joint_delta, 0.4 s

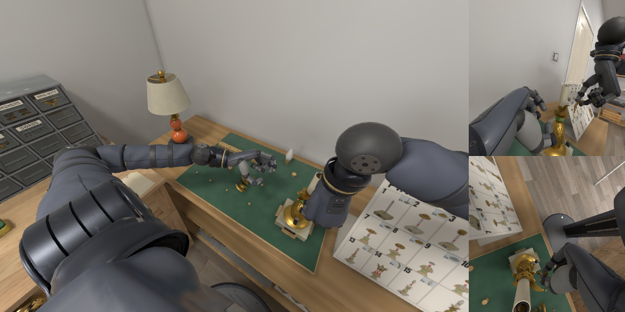R joints 93 15 -82 114 95 -96 -117, 404 25 237, 50 36 -78, -63 -46 -62, 0, tips 15 38 124, 16 55 126, 6 44 72, -10 40 64, -22 39 58. L joints 0 74 -22 122 164 -23 -54, 415 163 210, -2 -88 -47, -84 27 -47, 13, tips 17 -27 106, 18 -67 108, 6 -43 74, -10 -40 66, -21 -39 59. Torso joints 658. Base. Camera 113 51 612, 55 44 -71, 63 -78 0

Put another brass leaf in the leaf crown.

R500499494482480505515500t500502499i500498499m500500500r500500500l500500500 L499500501500500500500501t500500500m500500500r500500499l501500499
